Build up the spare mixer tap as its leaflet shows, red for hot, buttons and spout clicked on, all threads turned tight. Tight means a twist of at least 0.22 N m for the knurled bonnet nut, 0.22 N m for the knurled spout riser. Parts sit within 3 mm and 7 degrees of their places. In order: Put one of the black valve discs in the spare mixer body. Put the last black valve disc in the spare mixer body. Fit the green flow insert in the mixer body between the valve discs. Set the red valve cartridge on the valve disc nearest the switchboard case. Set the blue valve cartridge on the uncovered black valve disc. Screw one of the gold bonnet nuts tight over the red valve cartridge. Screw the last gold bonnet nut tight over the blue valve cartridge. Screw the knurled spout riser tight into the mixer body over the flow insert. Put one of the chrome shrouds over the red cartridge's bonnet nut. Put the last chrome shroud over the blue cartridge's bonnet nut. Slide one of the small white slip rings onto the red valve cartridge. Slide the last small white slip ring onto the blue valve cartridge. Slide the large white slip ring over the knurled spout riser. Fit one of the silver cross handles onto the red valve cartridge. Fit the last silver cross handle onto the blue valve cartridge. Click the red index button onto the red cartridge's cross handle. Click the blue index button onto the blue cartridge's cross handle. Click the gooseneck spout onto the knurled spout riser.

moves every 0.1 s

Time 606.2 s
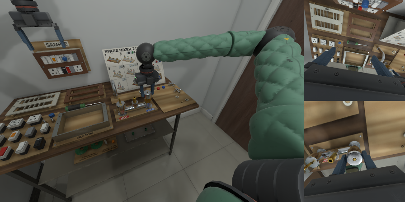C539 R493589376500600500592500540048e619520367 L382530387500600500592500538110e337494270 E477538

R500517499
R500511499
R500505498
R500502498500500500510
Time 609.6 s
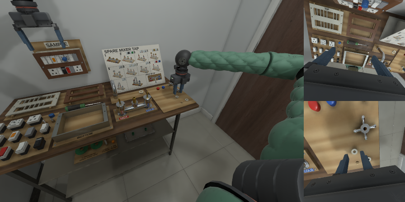C539 R542600399500600500592500540035e655538342 L382530387500600500592500538110e337494270 E477538

R500508499
R500512499
R499513499
R499511499
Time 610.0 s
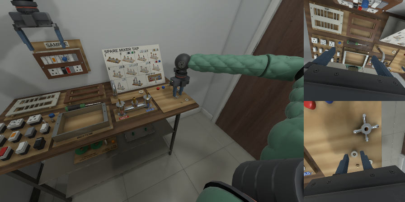C539 R542605399500600500592500540035e655540342 L382530387500600500592500538110e337494270 E477538

R499506498
R500502498
R500500499
hold
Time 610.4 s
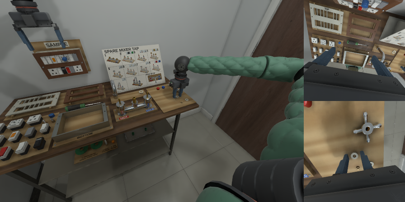C539 R542608399500600500592500540035e655541342 L382530387500600500592500538110e337494270 E477538

hold
R499498499501500500482
hold
hold
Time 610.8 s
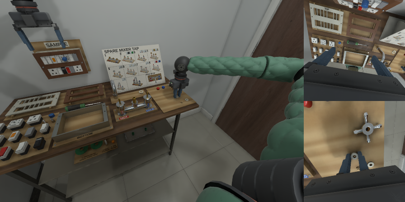C539 R541608399500600501592500540022e655541342 L382530387500600500592500538110e337494270 E477538

hold
R500497499
R500491499
R499483498
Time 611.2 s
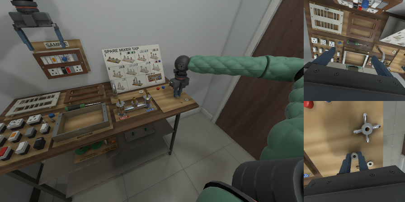C539 R542606399500600501592500540022e655540342 L382530387500600500592500538110e337494270 E477538

R495470496
R489460493e489485509
R477456489e483480515
R466458484e474478522
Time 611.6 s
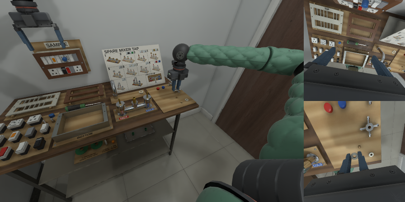C539 R535590396500600501592500540022e652535344 L382530387500600500592500538110e336494270 E477538

R458468479e468478526
R452475477e464476528
R450481476e460477529
R450486475e457480529
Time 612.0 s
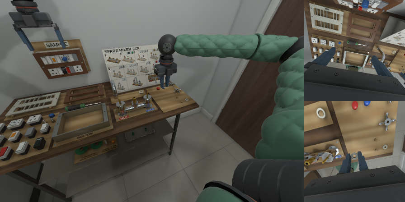C539 R515581387500600501592499540022e640525354 L382531387500600500592500538110e337494270 E477538

R449491475e454482529
R448493475e452482528
R448494475e450482526
R447495474e446485526
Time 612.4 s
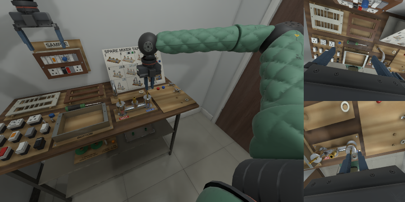C539 R493578377500600501592499540022e622517364 L382530387500600500592500538110e337494270 E477538

R446495474e443487525
R447495474e443486522
R448495475e443485518
R450496476
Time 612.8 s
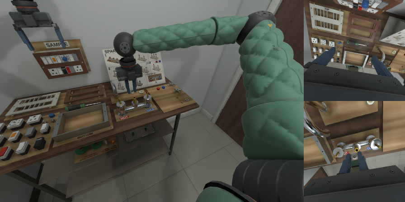C539 R471577367500600501592499540022e599509373 L382530387500600500592500538110e337494269 E477538

R458497479
R469499484
R481501490
R490503494
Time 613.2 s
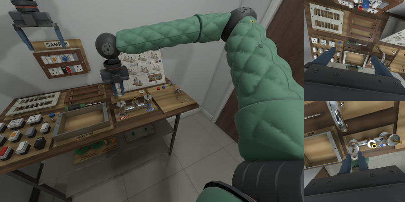C539 R459578361500600501592500540022e584507377 L382530387500600500592500538110e338494269 E477538

R497503497
R500502499
R501501500
hold
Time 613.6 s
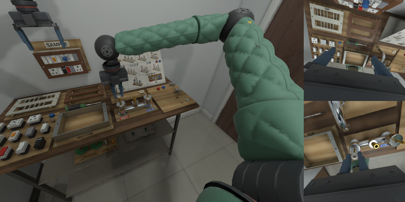C539 R459579361500600500592500540022e583507377 L382530387500600500592500538110e337494269 E477538

hold
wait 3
R502499499
hold
hold
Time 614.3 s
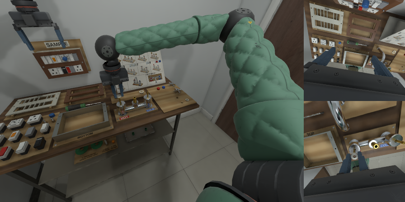C539 R459579361500600501592500540022e583507377 L382530387500600500592500538110e337494269 E477538

hold
R501503499e496503502
R501507499e496505503
R501507499e496506503
R501505500
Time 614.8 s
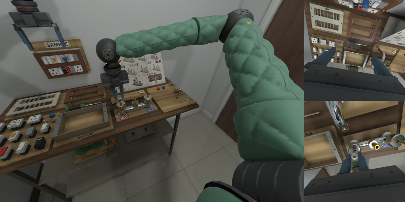C539 R459582361500600501592500540022e583508378 L382531387500600500592500538110e337494269 E477538

R501503500
R501502499
R501502499
hold
